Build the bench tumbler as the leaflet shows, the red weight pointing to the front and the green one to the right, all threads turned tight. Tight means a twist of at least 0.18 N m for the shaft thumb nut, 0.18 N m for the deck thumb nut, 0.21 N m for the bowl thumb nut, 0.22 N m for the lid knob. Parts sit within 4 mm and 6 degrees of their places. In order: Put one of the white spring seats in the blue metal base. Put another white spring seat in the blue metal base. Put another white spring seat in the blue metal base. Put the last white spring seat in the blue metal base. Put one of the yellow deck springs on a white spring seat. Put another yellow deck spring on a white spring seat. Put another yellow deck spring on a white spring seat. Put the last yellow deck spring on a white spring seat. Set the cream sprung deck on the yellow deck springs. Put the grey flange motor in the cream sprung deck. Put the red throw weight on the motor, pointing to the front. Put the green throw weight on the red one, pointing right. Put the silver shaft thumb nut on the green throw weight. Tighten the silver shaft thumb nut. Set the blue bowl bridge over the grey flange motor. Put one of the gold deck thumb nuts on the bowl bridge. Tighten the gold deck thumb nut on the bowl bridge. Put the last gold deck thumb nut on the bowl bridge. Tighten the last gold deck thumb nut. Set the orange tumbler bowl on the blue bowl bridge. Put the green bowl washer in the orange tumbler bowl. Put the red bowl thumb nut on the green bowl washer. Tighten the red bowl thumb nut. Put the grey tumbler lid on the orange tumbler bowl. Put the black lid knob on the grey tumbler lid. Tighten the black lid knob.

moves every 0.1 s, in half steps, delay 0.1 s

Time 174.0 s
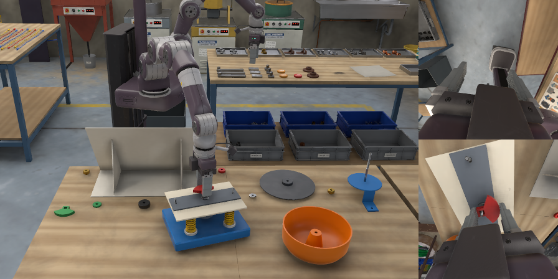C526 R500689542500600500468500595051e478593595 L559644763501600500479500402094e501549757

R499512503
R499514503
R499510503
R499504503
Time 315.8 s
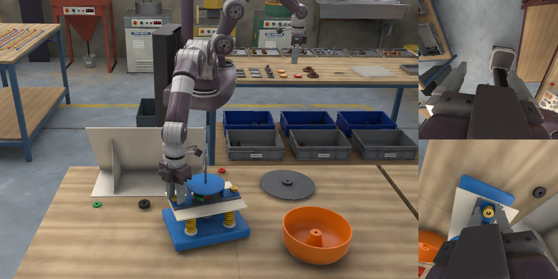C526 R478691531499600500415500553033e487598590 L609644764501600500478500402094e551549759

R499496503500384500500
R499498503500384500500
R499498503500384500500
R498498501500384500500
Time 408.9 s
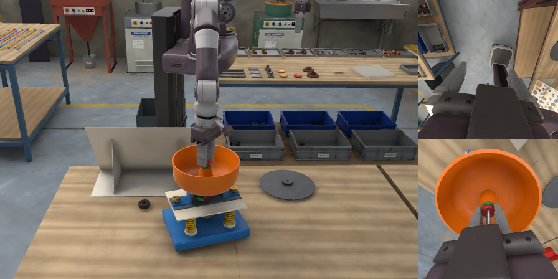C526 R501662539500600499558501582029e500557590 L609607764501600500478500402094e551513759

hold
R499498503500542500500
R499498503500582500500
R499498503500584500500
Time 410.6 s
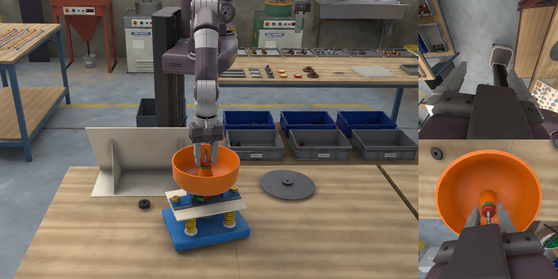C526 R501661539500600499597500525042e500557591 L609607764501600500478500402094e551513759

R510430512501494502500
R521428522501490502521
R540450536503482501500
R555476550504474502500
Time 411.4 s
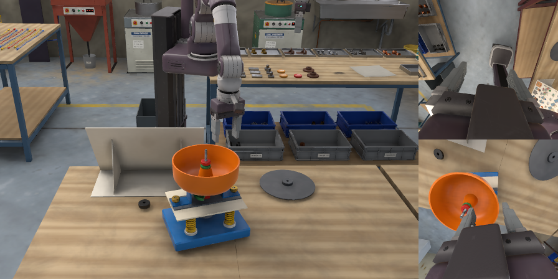C526 R518647554496600502587502550063e511541601 L609607764501600500478500402094e551512758

R570538565504468502500
R567542561504470502500e555514505 Le500502500
R562552557504470502500
R560562554503472501500
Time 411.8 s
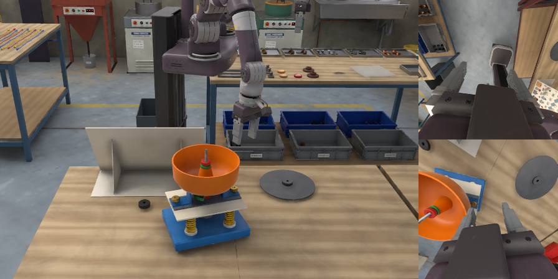C526 R535656567493600503572503569063e523543603 L609607764501600500478500402094e551513758

R559564552503474501500
R558564553503474501500
R558564553503472501500
R558564553501472502500
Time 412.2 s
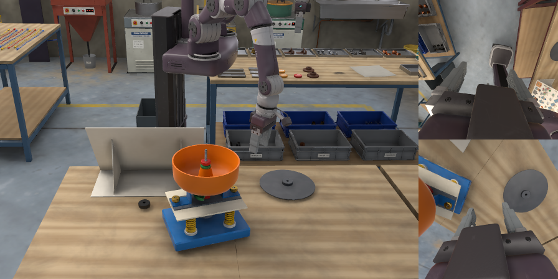C526 R549670579490599504556502583063e536552605 L609607764501600500478500402094e551513758

R558564553501474502500
R559564552503474501500
R559564552503472501500
R559564552501472502500
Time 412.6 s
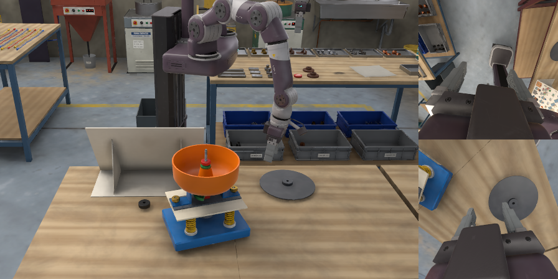C526 R562684590487599503537502593063e550565610 L609607764501600500478500402094e551513758

R560564550501474502500
R557564549503474501500
R546558539503478501500
R533550529500484500500
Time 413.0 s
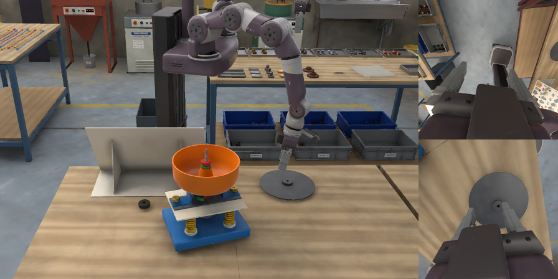C526 R576699601483599502517501599063e561580618 L609607764501600500478500402094e551513758

R518536517
R507522507501496497500
R502512503
R501508502
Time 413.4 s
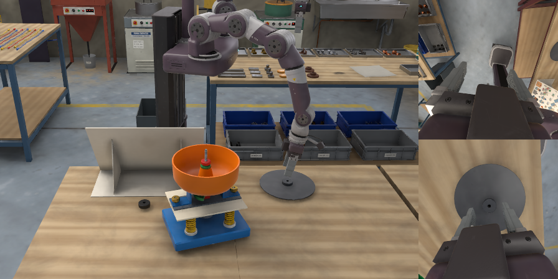C526 R581708605483599501509501600063e564589622 L609607764501600500478500402094e550513758

R500504500500500500500
hold
hold
hold
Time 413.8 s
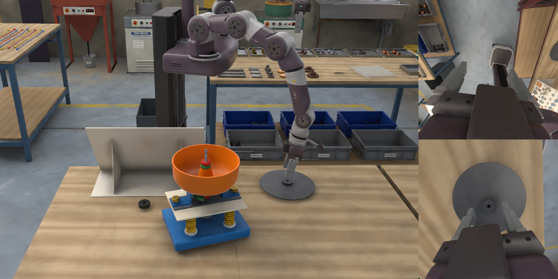C526 R581709606483599501508500600063e564591622 L609607764501600500478500402094e551513758

hold
hold
hold
R497498499
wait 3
R498524501
R498548501
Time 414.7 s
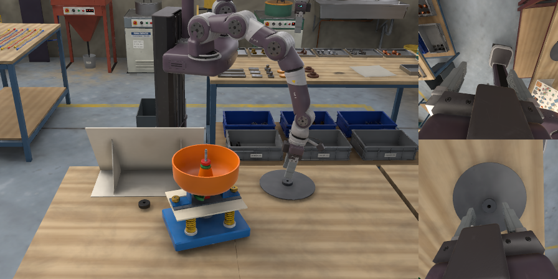C526 R581709605483599501508500600063e564591622 L609607764501600500478500402094e551513758

R498546501
R498534501
R498522501
R498512501
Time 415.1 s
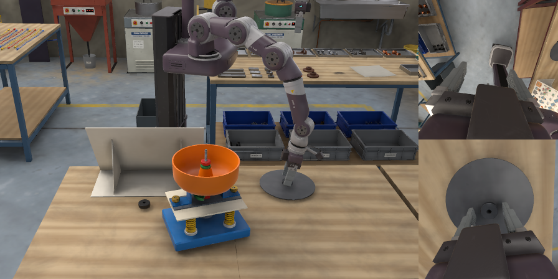C526 R581718605483598501508500600063e563601623 L609607764501600500478500402094e551513758

R498504501
hold
hold
hold
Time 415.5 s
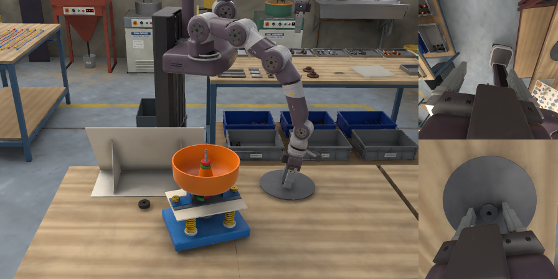C526 R581720605483599501508500600063e563603623 L609607764501600500478500402094e550513758

R498498501500500500460
R498498501500500500460
R498498501500500500460
R498498501500500500490
R496486500500500500490
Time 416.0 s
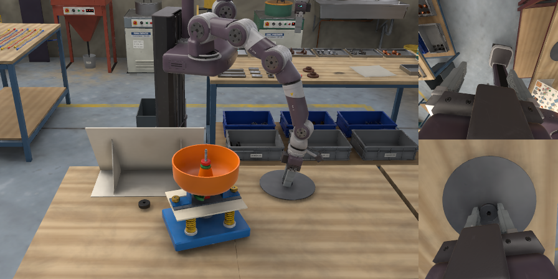C526 R581720605483599501508500600042e563603623 L609607764501600500478500402094e551513758

R493466497500500500490
R486446490500498500500
R477432482500496500500
R465426475500496500500
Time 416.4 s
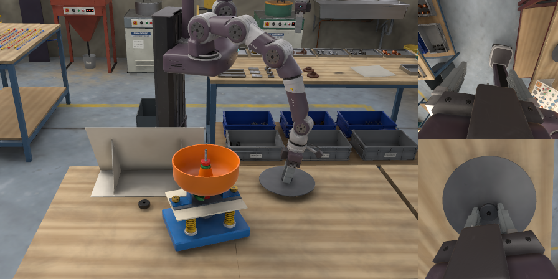C526 R580714604483599501508500600042e563596621 L609607764501600500478500402094e550513758

R462424470500496500500
R462424470501494502500
R461426468499494503500
R459426469499494503500
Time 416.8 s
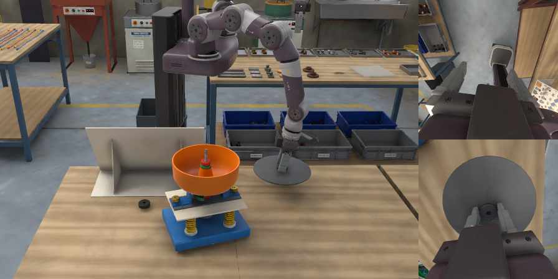C526 R572698598484599500504500600042e559578616 L609607764501600500478500402094e551513759

R460426471501494502500
R462426470500494500500
R461426468500494500500
R459426469501494502500
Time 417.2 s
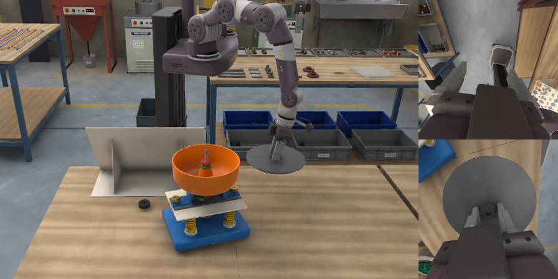C526 R563682591483599499499500600042e551563613 L609607764501600500478500402094e551513758

R459426469501494502500
R461426468498494501500
R461426468498494501500
R461428468500494500500
